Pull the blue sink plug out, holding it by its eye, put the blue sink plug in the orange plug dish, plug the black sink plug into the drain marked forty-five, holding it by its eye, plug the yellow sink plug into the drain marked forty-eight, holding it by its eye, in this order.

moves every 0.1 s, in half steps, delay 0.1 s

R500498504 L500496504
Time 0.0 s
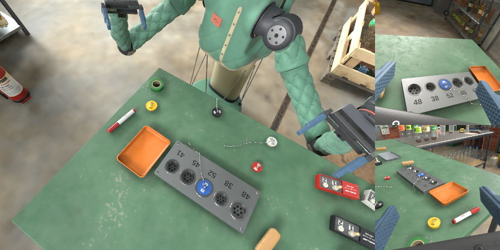C563 R455616400530519407408479466110e420720498 L582607286418532452448494585110e670705333

Re491494515 L500496504
Re475478542
Re468468560
Re466462566
Re468460560
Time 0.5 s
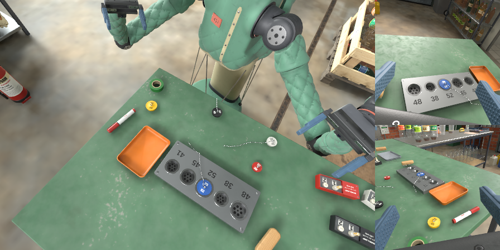C563 R455616400530519407408480466110e415716506 L582607286418533452448494585110e670704333

Re468458560
R501496502e470454560
Re472452559
Re475452557
Re476452554
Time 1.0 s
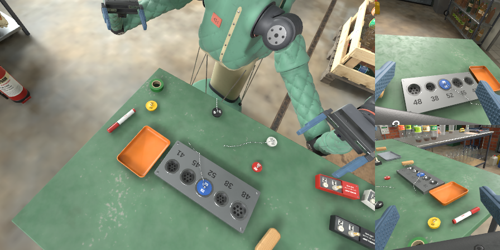C563 R455616400530519407408479466110e405700526 L582607286418533452448494585110e670705334

Re479450551
Re480450548
Re482448548
Re489468529
hold
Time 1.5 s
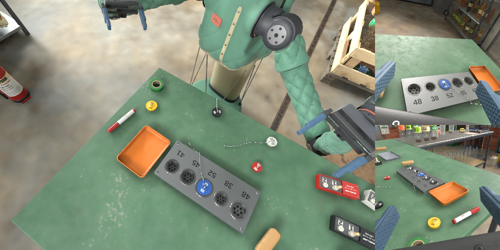C563 R455616400530519407408479466110e401688538 L582607286418533452448494585110e670705334

R499500503
hold
hold
R509502491503498501460
R519508474506496504460
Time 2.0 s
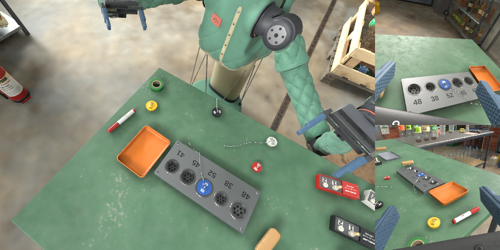C563 R455616400530519407408480466110e400687539 L582607286418533452448494585110e670705333

R530514449510494507460
R541522431515492509460
R548526421517492510462
R549526419519492509500
R550526416519490509500
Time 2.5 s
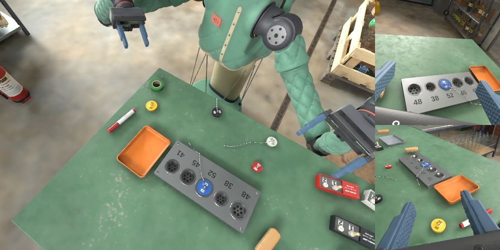C563 R467623380535535413413479456041e397684510 L582608286418533452448494585110e670705333

R551526418518490512500
R550526421518490512500
R550526416519490509500
R550526416519490509500
R550526416518490512500
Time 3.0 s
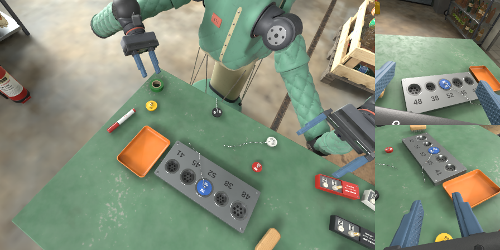C563 R480631356539553425420480444040e400677479 L582608286418533452448494585110e671704333

R550526416518490512500
R549526419519490509500
R547524420517490510500
R547524420517492510500
R550524421517492510500
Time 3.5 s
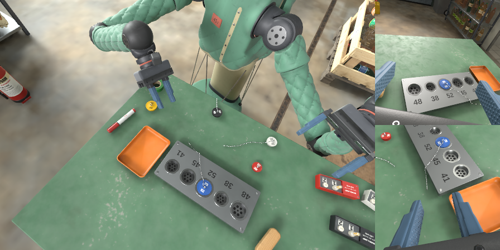C563 R492638335540568438427483434040e407670457 L582608286418533452448494585110e671704333

R550526416520490511500
R548524417518490512500
R547524420517490510500
R547524420517490510500
R548522417517492510500
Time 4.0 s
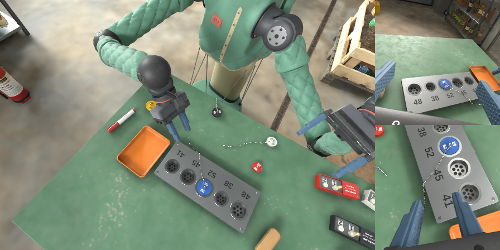C563 R507647309538583458436490424040e424657427 L582608286418533452448494585110e671704333

R548522417517492510500e584466410
R547524420518490512500e592468413
R545528420518490512500
R546530420516492511500
R540536432510494507500
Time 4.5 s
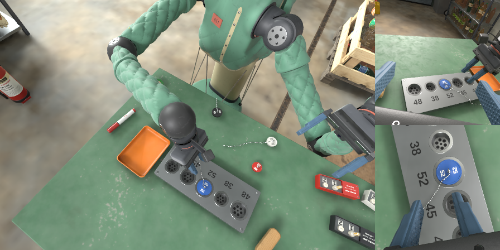C563 R519655288533591476443498418040e442648409 L582608286418533452448494585110e671704333

R534536443
R521532460500500500500
R512520477
R505508491
hold
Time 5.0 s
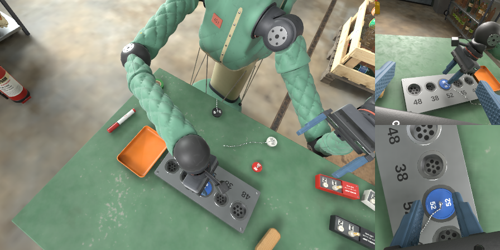C563 R526663276532593480445501416040e457646399 L582607286418533452448494585110e671704333

hold
hold
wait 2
R499494507
hold
hold
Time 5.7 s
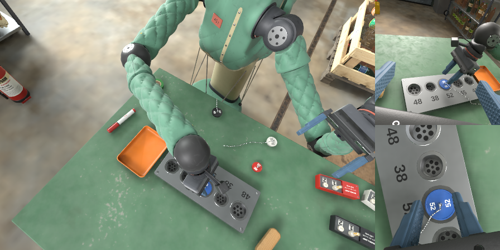C563 R526663276532593479445500417040e457646399 L582608286418533452448494585110e671704333

hold
R500506504503500507474
R496518506508500512500
R496524506508498514500
R496524506508498512500
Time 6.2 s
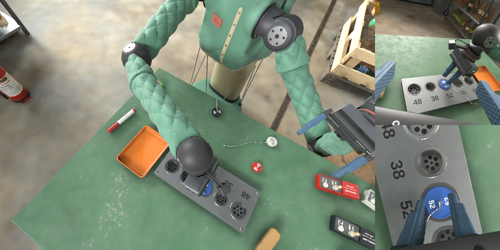C563 R525666276526595483445500417019e458645398 L582607286418533452448494585110e671704333

R499522507506500508500
R500520504
R499510503
hold
hold
